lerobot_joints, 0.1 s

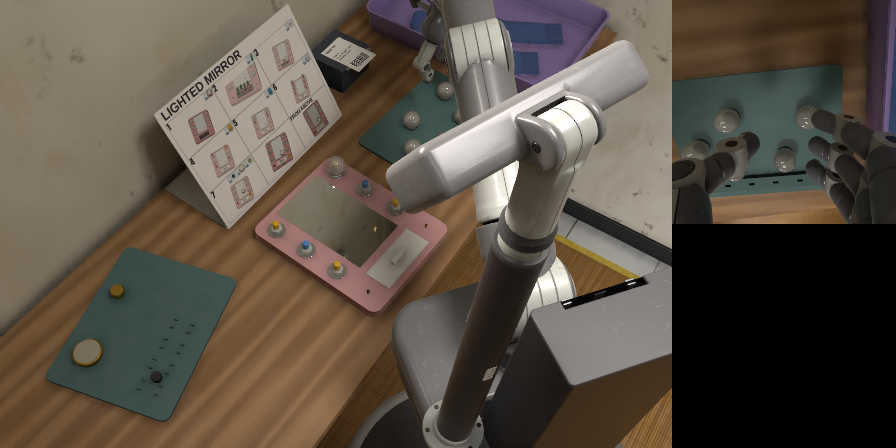R joints 7 61 -17 50 -9 85 20, 771 -189 127, -1 0 -100, 40 -92 0, 51, tips 0 -38 175, 30 36 178, 0 36 178, -30 36 178. Torso joints 735. Base. Camera -357 431 1270, 55 -18 -81, -31 -95 0
{"j1.pos": 7.5, "j2.pos": 61.0, "j3.pos": -17.4, "j4.pos": 49.8, "j5.pos": -8.9, "j6.pos": 85.0, "j7.pos": 20.3, "grip.pos": 34, "thumb_x.pos": 0.0, "thumb_y.pos": -38.0, "thumb_z.pos": 175.3, "index_x.pos": 30.3, "index_y.pos": 36.4, "index_z.pos": 178.0, "middle_x.pos": 0.0, "middle_y.pos": 36.4, "middle_z.pos": 178.2, "ring_x.pos": -30.3, "ring_y.pos": 36.4, "ring_z.pos": 177.8, "t1.pos": 734.8, "forward.pos": 0.0, "left.pos": 0.0, "turn_left.pos": 0.0}

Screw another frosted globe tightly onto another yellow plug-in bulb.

{"j1.pos": 11.3, "j2.pos": 64.9, "j3.pos": -14.8, "j4.pos": 42.0, "j5.pos": -11.8, "j6.pos": 88.4, "j7.pos": 6.3, "grip.pos": 34, "thumb_x.pos": 0.0, "thumb_y.pos": -38.3, "thumb_z.pos": 175.3, "index_x.pos": 30.3, "index_y.pos": 36.4, "index_z.pos": 177.9, "middle_x.pos": 0.0, "middle_y.pos": 36.4, "middle_z.pos": 177.4, "ring_x.pos": -30.3, "ring_y.pos": 36.4, "ring_z.pos": 177.7, "t1.pos": 734.8, "forward.pos": 0.0, "left.pos": 0.0, "turn_left.pos": 0.0}
